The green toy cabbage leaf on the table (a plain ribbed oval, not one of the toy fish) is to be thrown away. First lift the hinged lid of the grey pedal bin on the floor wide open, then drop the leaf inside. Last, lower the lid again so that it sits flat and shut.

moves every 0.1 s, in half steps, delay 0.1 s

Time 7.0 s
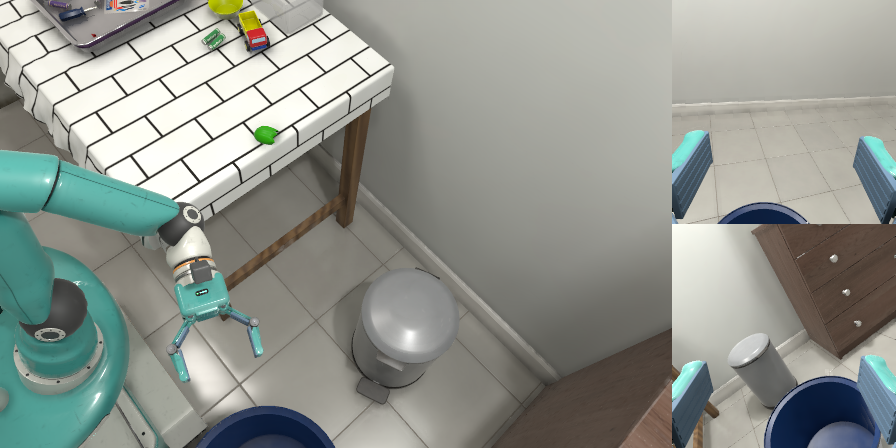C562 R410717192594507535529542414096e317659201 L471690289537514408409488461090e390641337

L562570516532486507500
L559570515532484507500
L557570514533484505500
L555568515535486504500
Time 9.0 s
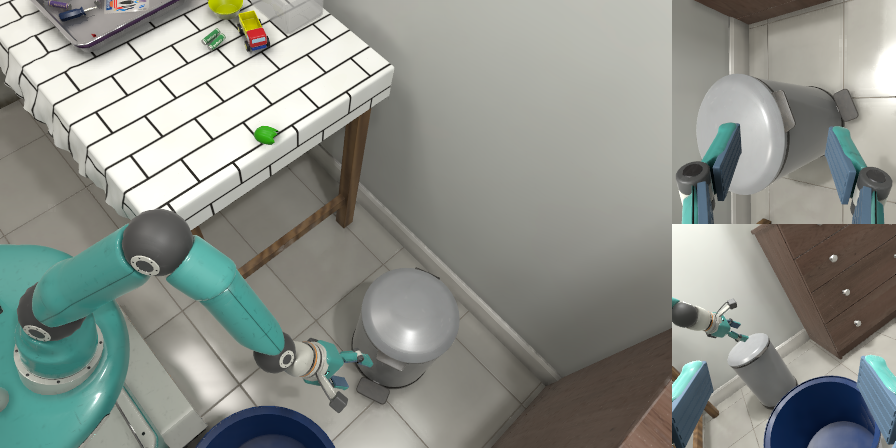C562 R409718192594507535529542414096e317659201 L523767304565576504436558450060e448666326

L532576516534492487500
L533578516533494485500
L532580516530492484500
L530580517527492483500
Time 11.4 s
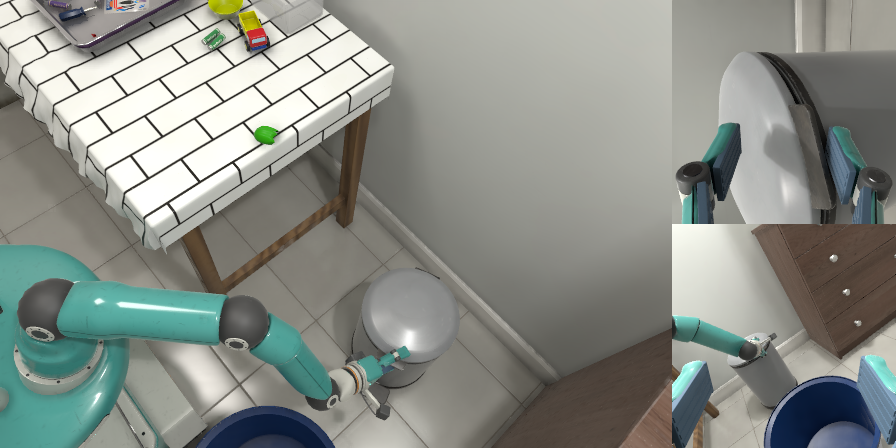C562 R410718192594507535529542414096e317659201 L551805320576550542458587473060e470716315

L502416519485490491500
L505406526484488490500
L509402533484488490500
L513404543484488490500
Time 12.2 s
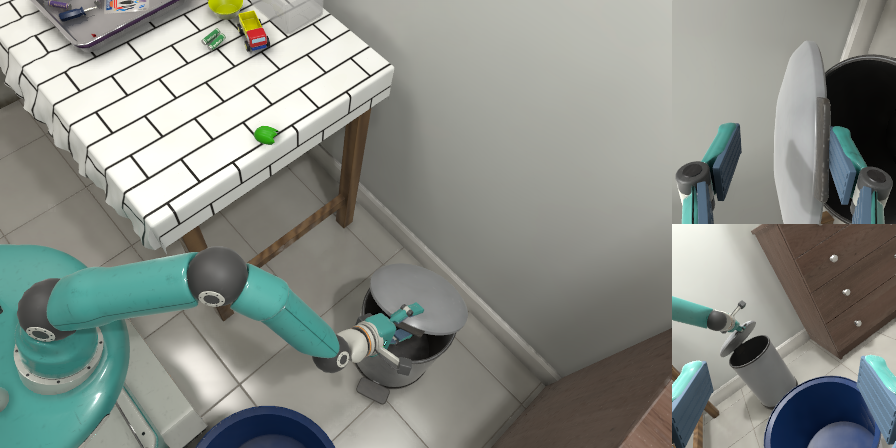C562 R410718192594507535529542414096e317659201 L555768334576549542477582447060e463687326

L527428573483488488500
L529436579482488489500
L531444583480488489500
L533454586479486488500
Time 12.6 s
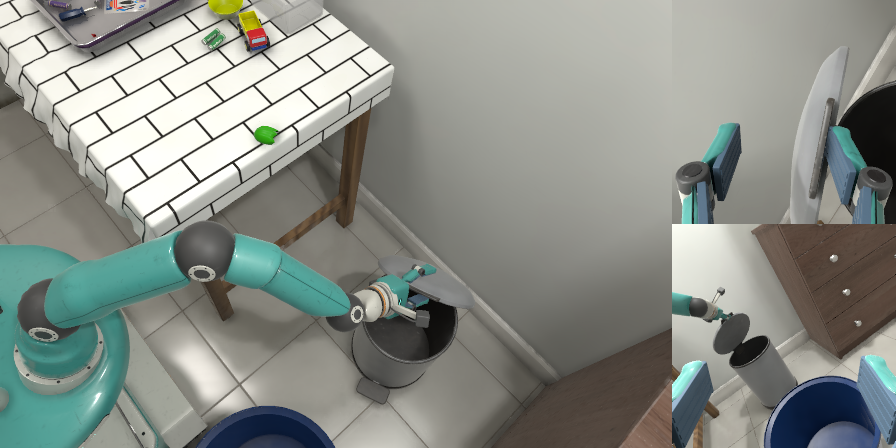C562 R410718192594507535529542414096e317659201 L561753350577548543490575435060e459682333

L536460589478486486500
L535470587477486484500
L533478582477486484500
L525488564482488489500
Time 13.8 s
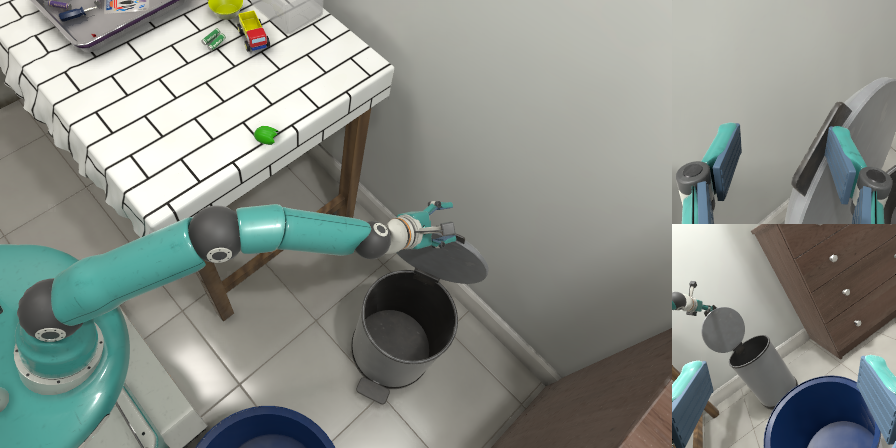C562 R410718192594507535529542414096e317659201 L571742380577548543514553416060e460688344

L418454518486516504500
L410450524483518501500
L406452525483520501500
L407454527481520502500
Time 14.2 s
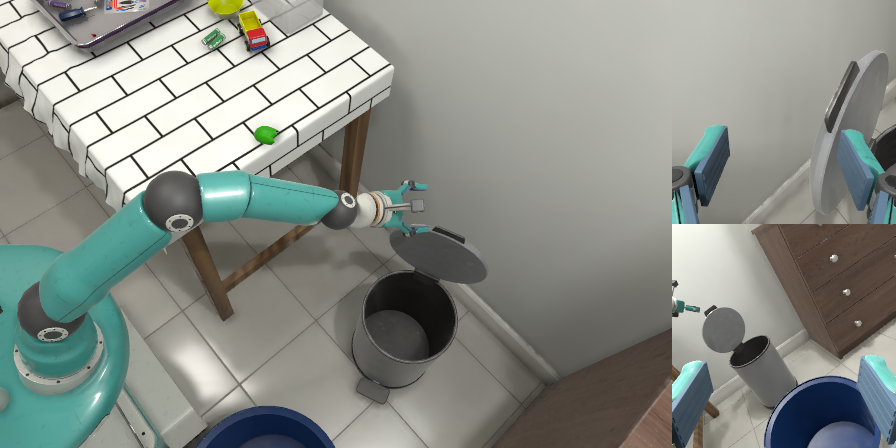C562 R409718192594507535529542414096e317659201 L554732383579553531504546411075e445670349

L408452529480518500500
L407452532481516502500
L407452532480516505500
L409452533482516508500
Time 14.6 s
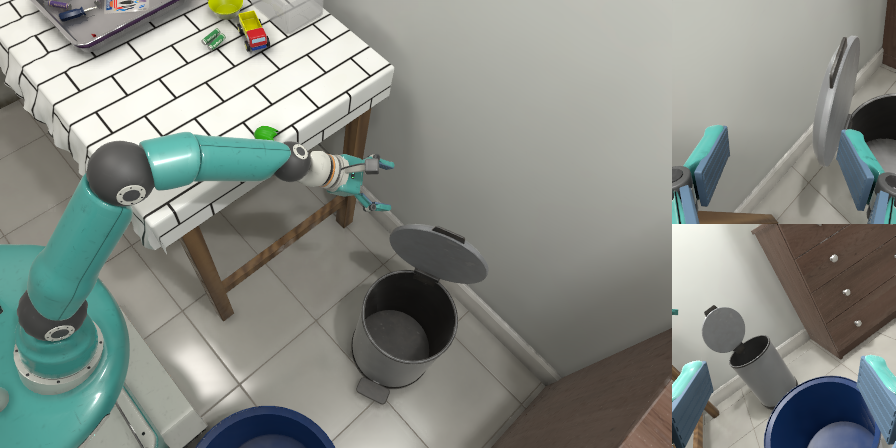C562 R410718192594507535529542414096e317659201 L534721390582556513491534406075e429657351

L409452533483514510500
L410452534484512514500
L409452537486512517500
L409452537488510521500
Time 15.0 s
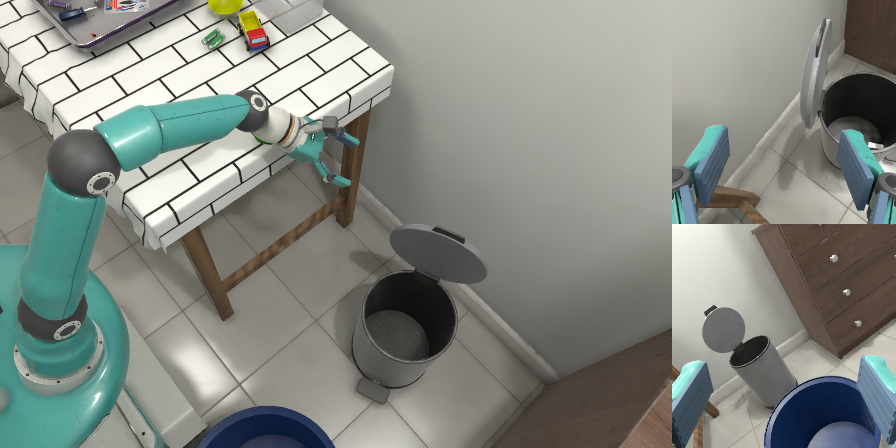C562 R409718192594507535529542414096e317659201 L514711397578562497479520404075e419652351

L409452537489506525500
L410452539493504527500
L411452541494502529500
L410454539495498528500
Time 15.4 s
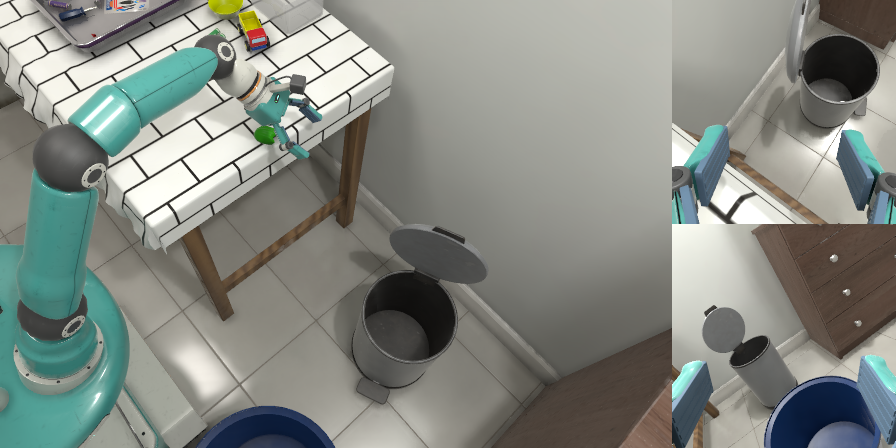C562 R409718192594507535529542414096e317659201 L494700405566574488472509404075e416651352

L412456534497494528500
L425460528498492525500
L444470521499494518500
L468484512501496511500
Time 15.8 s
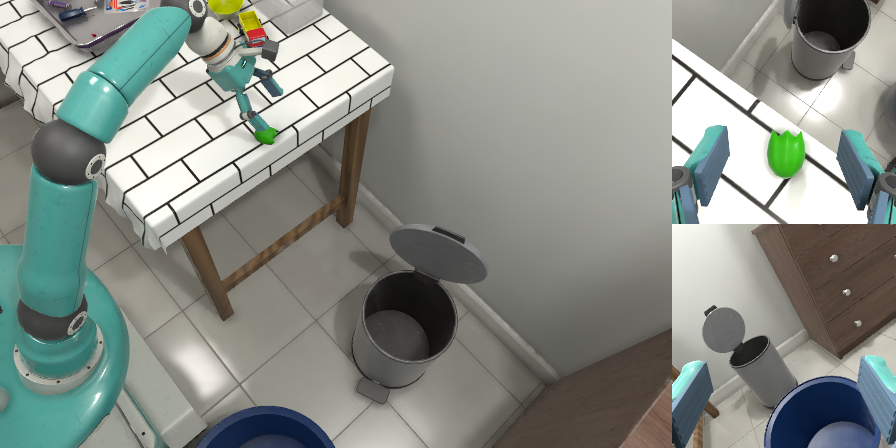C562 R409718192594507535529542414096e317659201 L476691412551585488475501403075e414651355

hold
hold
hold
hold
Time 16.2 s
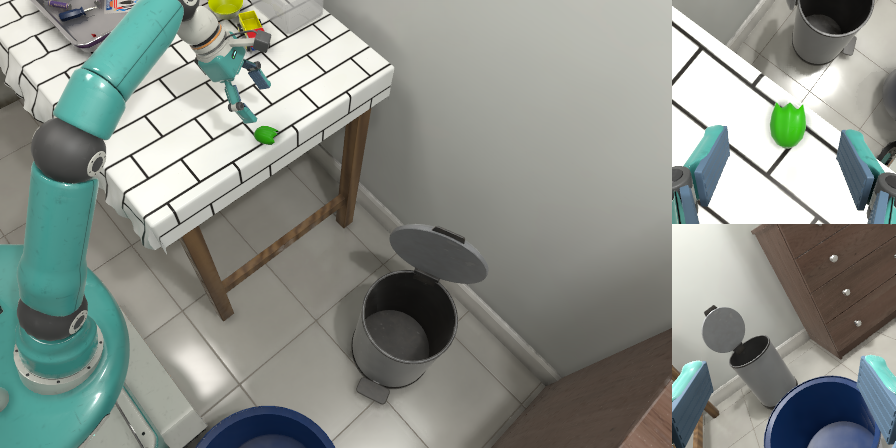C562 R409718192594507535529542414096e317659201 L472689413547588489477500403075e414652356

hold
L500496500
hold
L501496502
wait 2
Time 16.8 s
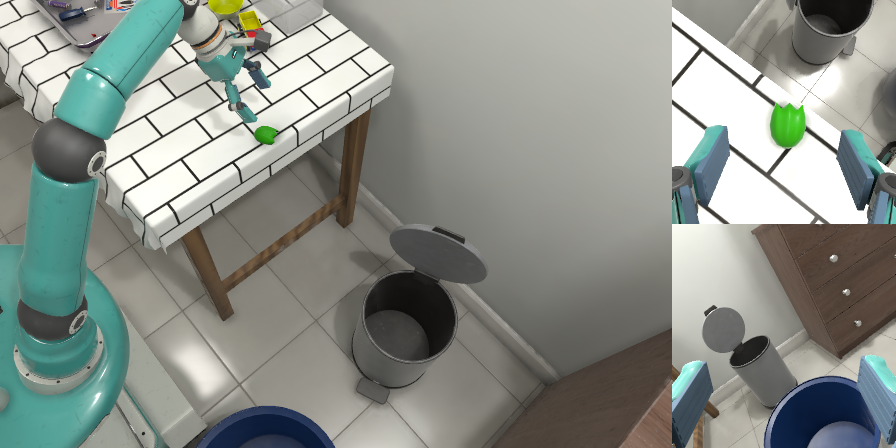C562 R409718192594507535529542414096e317659201 L472689413547588489476500403075e414652356

hold
L501514497
L505530496
L508538494
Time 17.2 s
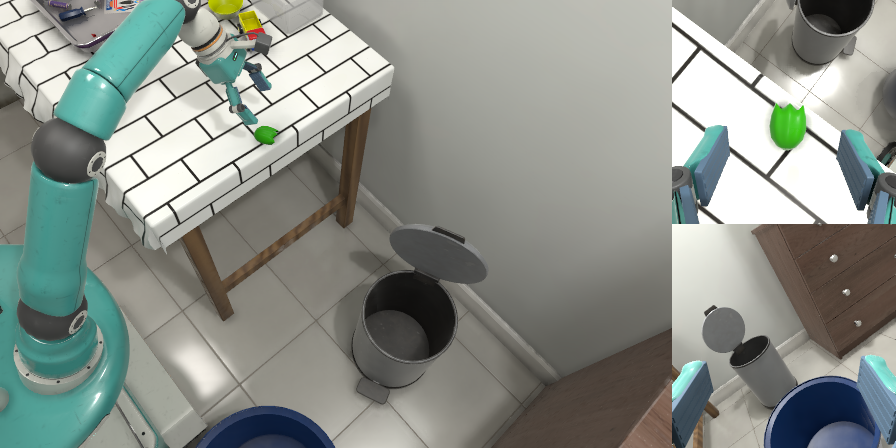C562 R409718192594507535529542414096e317659201 L472691413547588489476500403075e414652356

L507544492
L507544492
L507542497
L506536499
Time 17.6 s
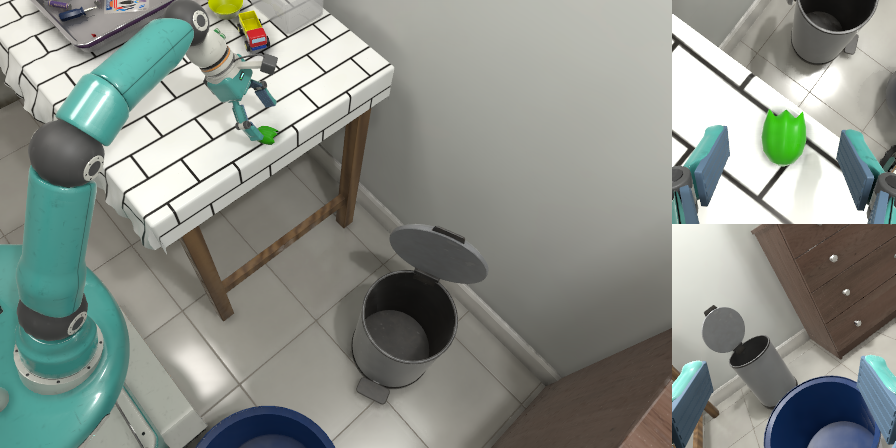C562 R409718192594507535529542414096e317659201 L474701411547588489476500403075e414651354

L504530498
L504522498
L502516499
L500508500
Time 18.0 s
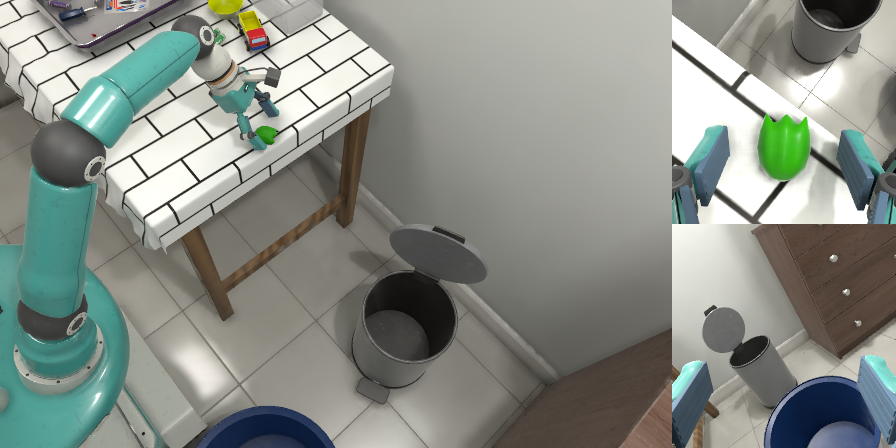C562 R409718192594507535529542414096e317659201 L475708411547588489476500403075e415651354

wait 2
L501498502500500500460
L500498500500500500460
L500498500500500500460
L500496500500500500460
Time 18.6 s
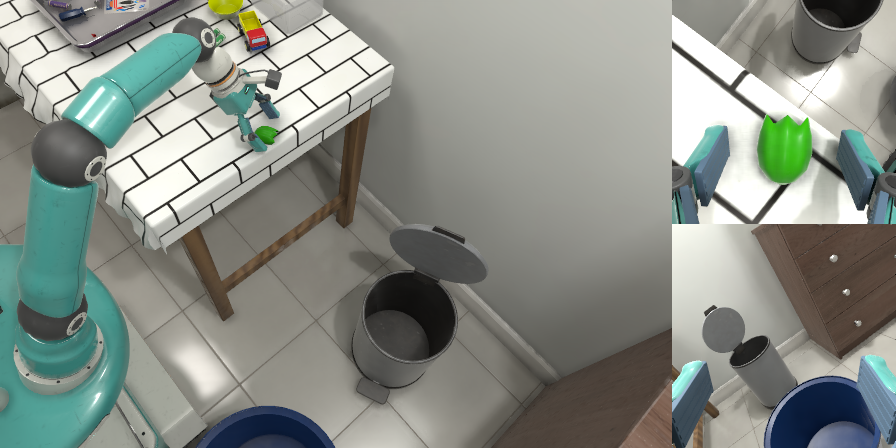C562 R409718192594507535529542414096e317659201 L475709411547588489476500403074e415651354

L498498501500500500465
hold
hold
hold
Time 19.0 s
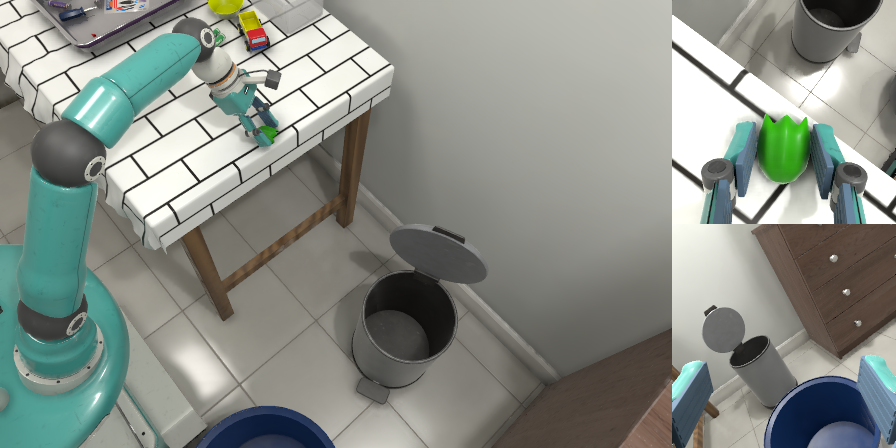C562 R409718192594507535529542414096e317659201 L475709411547588489476500403037e415651354

hold
hold
L501498502
hold
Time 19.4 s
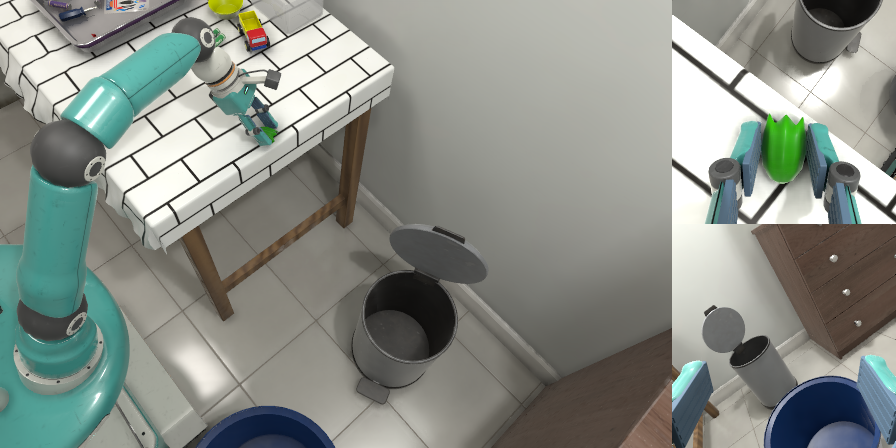C562 R409718192594507535529542414096e317659201 L475709411547588489476500403032e415651354

hold
hold
L516486486503506497500
L534476469503510492500
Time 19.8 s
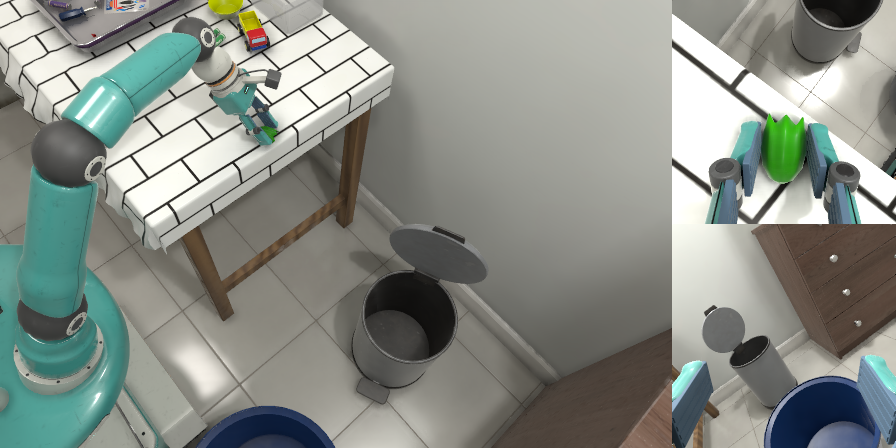C562 R409718192594507535529542414096e317659201 L475708411547588489476500403032e415651354

L555484453500512487500
L570502442498512481500
L578516434495510480500
L578522434495510480500
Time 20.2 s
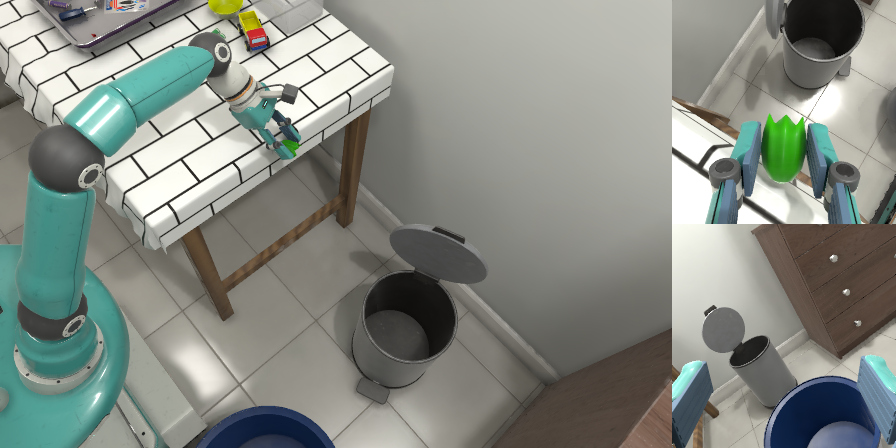C562 R409718192594507535529542414096e317659201 L489707400555582484468504405032e415650351

L577532437494508481500
L575538437492504482500
L573542438493500484500
L570548442494500487500
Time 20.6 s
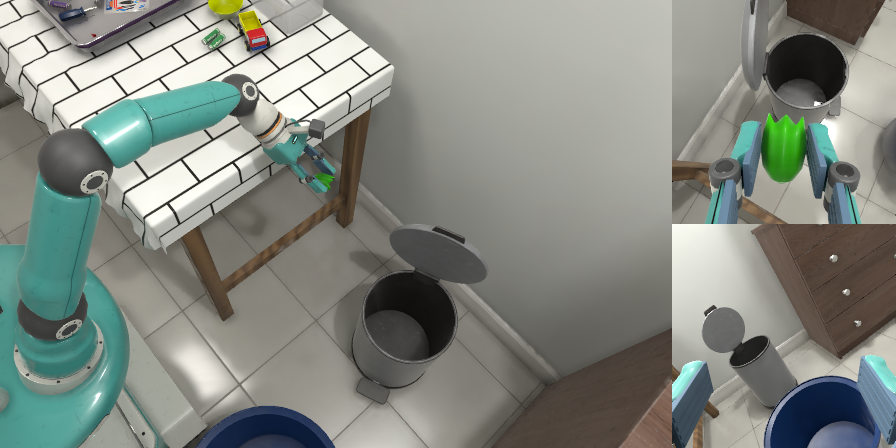C562 R409718192594507535529542414096e317659201 L506715385565573478464504407032e418651350

L569552444495498489500
L568556447495494489500
L567560450497492493500
L565564450498492496500
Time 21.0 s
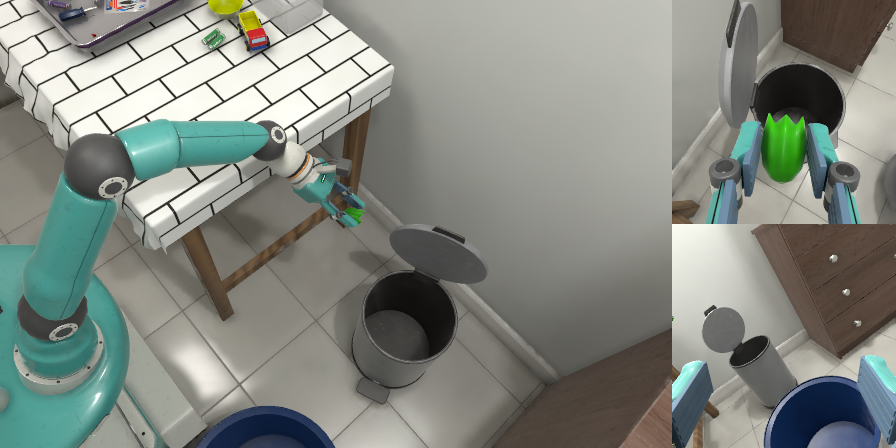C562 R409718192594507535529542414096e317659201 L521727373571567477466503406032e425655351

L563568454501490497500
L560572457504488498500
L558576458504488500500
L557578461505488502500
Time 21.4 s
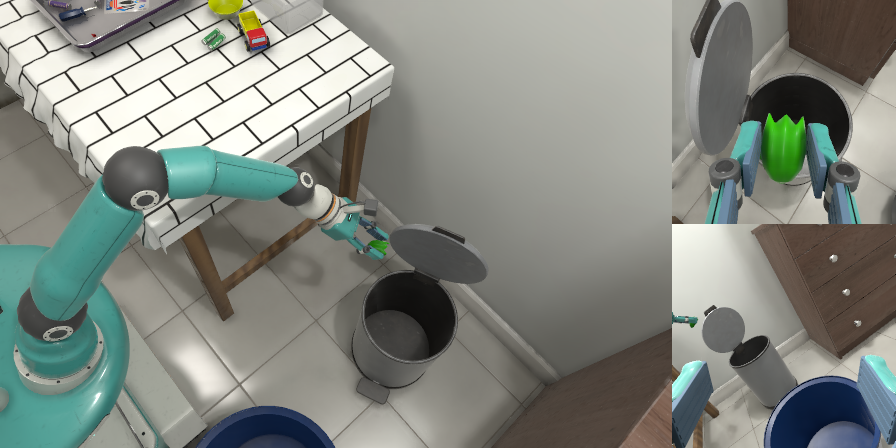C562 R409718192594507535529542414096e317659201 L535742363573566483474505404032e435662352

L553582467507486506500
L549584469508484507500
L548586471510484507500
L546590475512484508500
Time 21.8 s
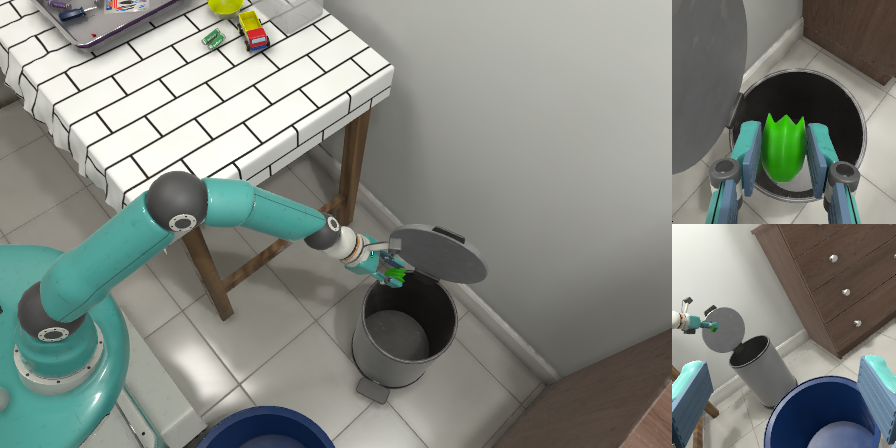C562 R409718192594507535529542414096e317659201 L547761355571570494483509402032e448673349

L543592478512484508500
L540592482512484508500
L535596486512484508500
L533598490510482508500
